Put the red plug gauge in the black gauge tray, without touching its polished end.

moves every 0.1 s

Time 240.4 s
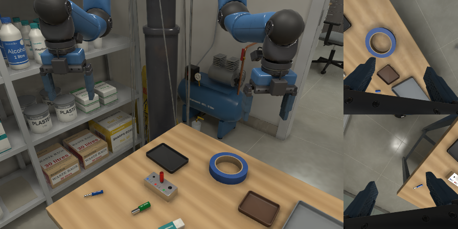C531 R433584409500600500600500505094e437551485 L563592397500600500600500506094e552543475

R500500500500500500488
R506503498498499500500
R516507495495498499476
R528512492491497498500
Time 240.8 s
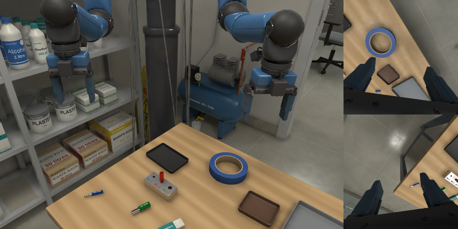C531 R438587407501600495600499507070e438551486 L563592397500600500600500506094e552543475

R537516489488496498485
R542519487486496498500
R543519486486495497488
R542520486486495497500
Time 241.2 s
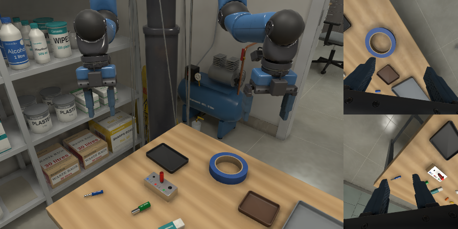C531 R457595402506597475599498514045e441553493 L563592397500600500600500506094e552543475

R542520485486495497488
R542520485486495497500
R541520485485495497500
R540521484485495497500
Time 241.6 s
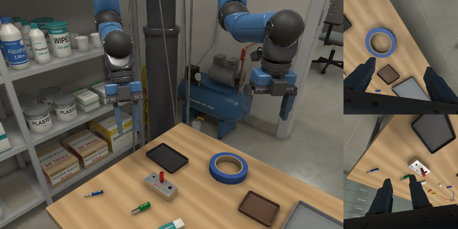C531 R475604395512589456597498522033e444554497 L563592397500600500600500506094e552543475

R540522484484495497500
R536522482484495496500
R530523482484494496500
R522519484486495497500
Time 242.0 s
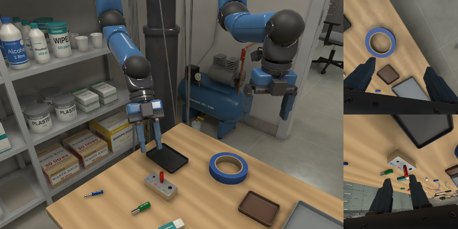C531 R490614388520576439595499530033e447554496 L563592397500600500600500506094e552543475

R513513488489497498500
R506507493493498499500
hold
hold
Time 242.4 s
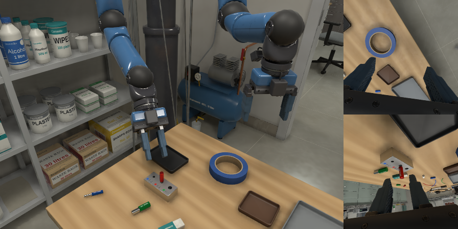C531 R492617385523571433595500532033e448553495 L563592397500600500600500506094e552543475

hold
R500501499
R502508493
R505515488
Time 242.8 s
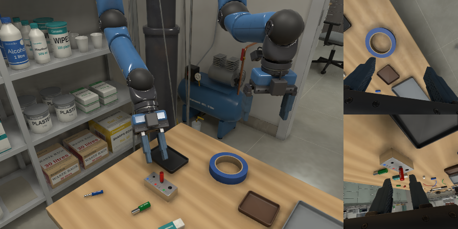C531 R493619384523571433595500532033e449553493 L563592397500600500600500506094e552543475

R505517487
R504515489
R503511492
R502508494
